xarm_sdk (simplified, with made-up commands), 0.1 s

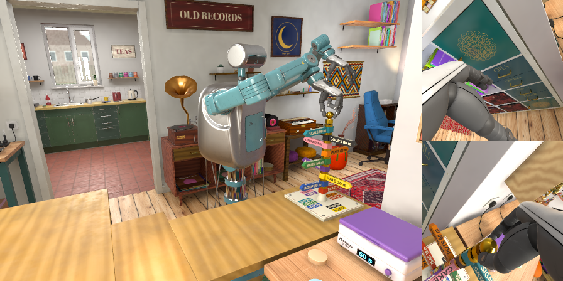R 512 -122 386, 0 1 -100, 99 -14 0, 12, tips 15 28 124, 15 65 125, 7 45 63. L 469 229 495, 0 0 -100, -100 0 0, 96, tips 15 12 123, 21 -106 124, 4 -106 125. Base. Camera 716 -1180 559, -58 77 -26, 80 59 -3
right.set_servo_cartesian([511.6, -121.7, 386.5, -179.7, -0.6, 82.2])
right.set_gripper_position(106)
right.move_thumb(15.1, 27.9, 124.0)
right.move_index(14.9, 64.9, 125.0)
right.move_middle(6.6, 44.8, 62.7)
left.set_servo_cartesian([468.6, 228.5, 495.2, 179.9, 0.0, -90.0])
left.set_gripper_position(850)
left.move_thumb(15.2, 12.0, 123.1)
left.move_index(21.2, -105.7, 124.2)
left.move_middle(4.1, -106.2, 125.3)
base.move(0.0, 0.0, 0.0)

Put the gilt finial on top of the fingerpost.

right.set_servo_cartesian([510.7, -120.5, 386.6, -179.9, 0.0, 55.6])
right.set_gripper_position(0)
right.move_thumb(18.0, 49.1, 117.1)
right.move_index(18.5, 43.0, 116.9)
right.move_middle(6.6, 44.4, 63.4)
left.set_servo_cartesian([468.2, 229.0, 494.8, 179.9, 0.0, -90.0])
